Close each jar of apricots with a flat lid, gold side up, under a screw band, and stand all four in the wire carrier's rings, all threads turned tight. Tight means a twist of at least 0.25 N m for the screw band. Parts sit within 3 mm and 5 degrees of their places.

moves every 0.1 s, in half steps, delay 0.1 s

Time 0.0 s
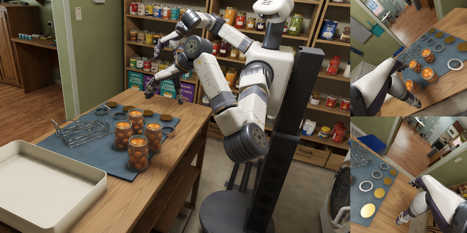C527 R493581561500600500408500539096t515488623i521606624m504606625r487607622l472604602e557542624 L496592460500600500592500461096t515512623i521394624m504394625r487393622l472396602e555596398

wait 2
Ri501500500r500489501l500498501
Ri502500500m501500500r500458494l502476507
Ri502500500m502500500r502437467l506446496
Rm502500500r503450448l507439468
Rr502477457l505462455
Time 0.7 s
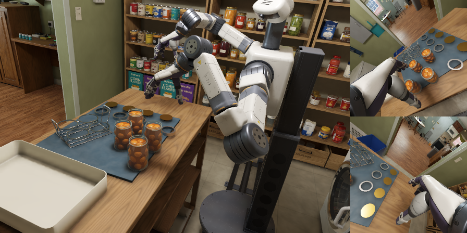C527 R493581561500600500408500539096t515488623i523605624m505606625r488562613l474576609e557542624 L496592460500600500592500461096t515512623i521394624m504394625r487393622l472396602e555596398

Rl501489465
Rl500500486
Rr500500498l500502495
R500494500r500500498l500501497 L500494500
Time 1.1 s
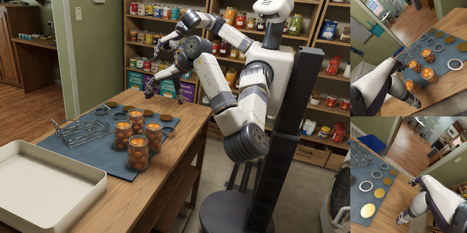C527 R493581561500600500408500539096t515488623i523606624m506606625r490539571l478538563e557542624 L496592460500600500592500461096t515512623i521394624m504394625r487393622l472396602e555596398

R500480500r500500498e500482500 L500480500e500480500
R500464500r500500498e500464500 L500464500e500464500
R500456500l501500499e500454500 L500456500e500456500
R502460501r500500499e500458500 L502460501e502460501
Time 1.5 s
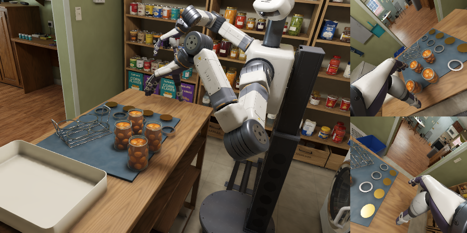C527 R493577561500600500408500539096t515488623i523606624m506606625r490539568l478539560e557539624 L496588459500600500592500461096t515512623i521394624m504394625r487393622l472396602e554592398

R500472500r500501499e499470502 L500472500e502470501
hold
Rr500501499
hold
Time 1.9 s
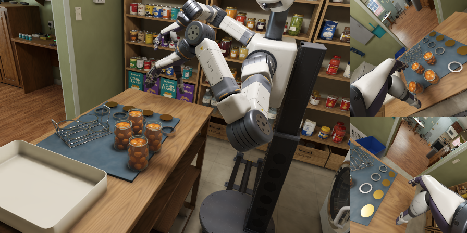C527 R493571561500600500408500539096t515488623i523606624m506606625r490540567l479539560e557532624 L496582460500600500592500461096t515512623i521394624m504394625r487393622l472396602e555586398

hold
hold
B500501502
B500505510
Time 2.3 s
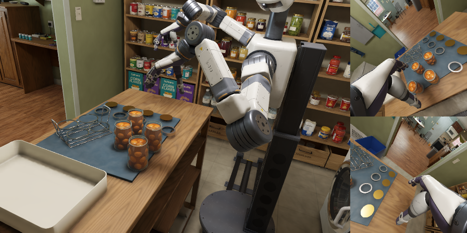C527 R493571561500600500408500539096t515488623i523606624m506606625r490540566l479539560e557532624 L496582459500600500592500461096t515512623i521394624m504394625r487393622l472396602e555587398

B500511522
B500518536
B501524549
B502529560
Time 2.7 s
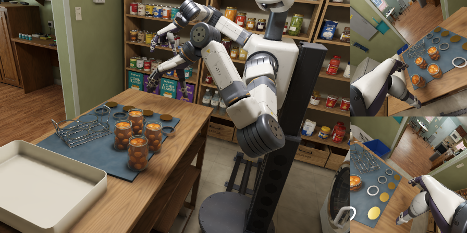C527 R488571548500600500405500532096t515488623i523606624m506606625r490540566l479539560e550532617 L499582446500600500595500468096t515512623i521394624m504394625r487393622l472396602e560586391

B503534568
B505537574
B508538577
B510538579
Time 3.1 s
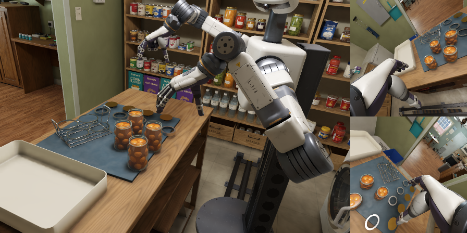C527 R479571508500600500401500512096t515488623i523606624m506606625r490540566l479539560e527532590 L510582411500600500599500488096t515512623i521394624m504394625r487393622l472396602e580587370

B511537577
B513534573
B514530566
B513525557
